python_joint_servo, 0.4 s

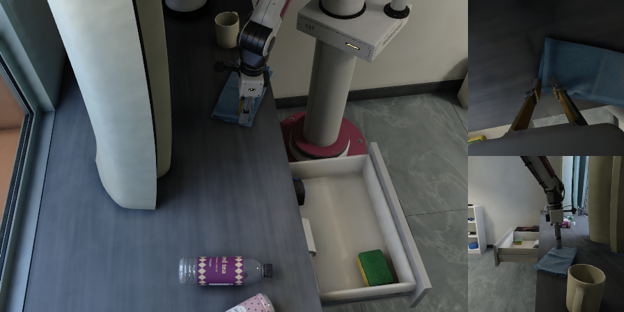R joints -6 44 81 -9 51 58, 642 33 168, 9 -11 -99, -73 -68 1, 26. Camera 1349 604 1179, -45 -39 -80, -62 78 -3
arm.servo_j([-0.105, 0.773, 1.406, -0.151, 0.887, 1.018])
arm.gripper.move(0.026)

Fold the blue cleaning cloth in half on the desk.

arm.servo_j([-0.099, 0.766, 1.423, -0.152, 0.876, 1.015])
arm.gripper.move(0.007)
